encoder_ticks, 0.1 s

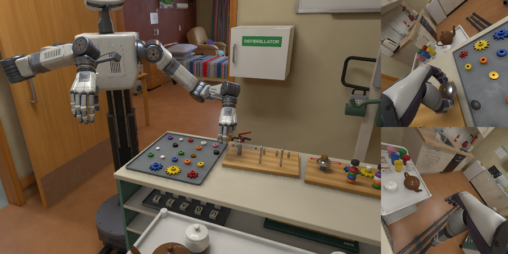R joints 88 13 -76 86 -128 90 -112, 625 21 329, 0 0 -100, 100 0 0, 96, tips 15 -12 123, 21 106 124, 4 106 125, -13 107 122, -28 104 102. L joints -10 44 31 100 66 -77 -31, 434 515 112, 0 -1 -100, -95 30 0, 48, tips 15 -13 124, 24 -76 125, 7 -77 125, -10 -42 56, -22 -41 52. Torso joints 796. Base. Camera 1531 250 640, -92 10 -39, 11 99 -2
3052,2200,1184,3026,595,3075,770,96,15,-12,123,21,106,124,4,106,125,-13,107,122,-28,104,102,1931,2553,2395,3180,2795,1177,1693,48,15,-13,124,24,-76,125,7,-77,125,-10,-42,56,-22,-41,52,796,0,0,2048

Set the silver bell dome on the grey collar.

3052,2200,1184,3026,595,3076,770,96,15,-12,123,21,106,124,4,106,125,-13,107,122,-28,104,102,1942,2570,2430,3115,2774,1195,1714,34,15,-23,123,23,-72,125,7,-71,124,-10,-42,56,-21,-41,51,796,0,0,2048
